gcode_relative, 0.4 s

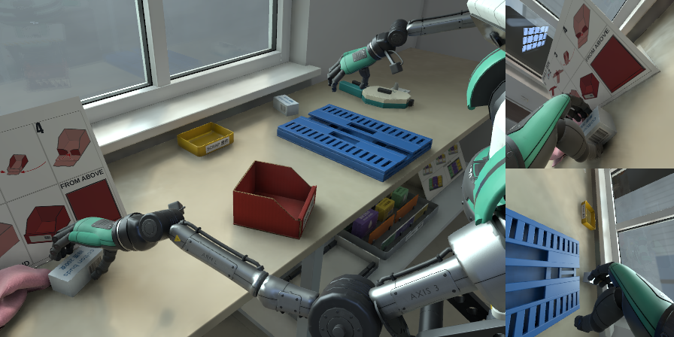R 448 -571 951, 16 -47 -87, 92 39 -4, 71, tips 15 4 124, 21 90 125, 4 90 125, -12 90 122, -27 92 108. L 784 256 831, 45 23 -86, -89 8 -44, 58, tips 14 -11 124, 21 -83 125, 4 -84 125, -12 -82 122, -27 -84 110. Base. Camera 249 711 1410, 32 -80 -51, -93 -37 0

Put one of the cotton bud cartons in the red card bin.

T2 G91 G1 X0.7 Y-0.7 Z-0.4 A0.0 B0.0 C0.0 S44.6
T2 M100 (thumb) -0.1 -5.7 -0.2
T2 M100 (index) -0.1 5.2 0.1
T2 M100 (middle) 0.1 6.1 0.1
T2 M100 (ring) 0.0 6.2 0.1
T2 M100 (little) 0.0 5.7 0.1
